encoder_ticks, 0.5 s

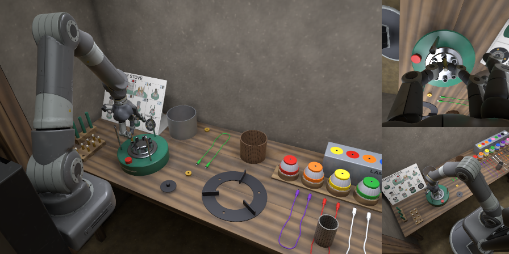R joints -25 33 -4 111 -6 39 -7, 548 190 955, 5 1 -100, 96 26 5, 6, tips 0 -16 176, 30 94 176, 0 14 178, -30 106 171. Torso joints 834. Base. Camera -260 -648 1764, 69 43 -58, 47 -88 -8
1763,2423,1998,3307,1977,2491,1972,6,0,-16,176,30,94,176,0,14,178,-30,106,171,834,0,0,2048

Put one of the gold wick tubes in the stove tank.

1762,2435,2000,3311,1983,2471,1980,0,0,-8,173,30,94,176,0,2,173,-30,106,172,834,0,0,2048
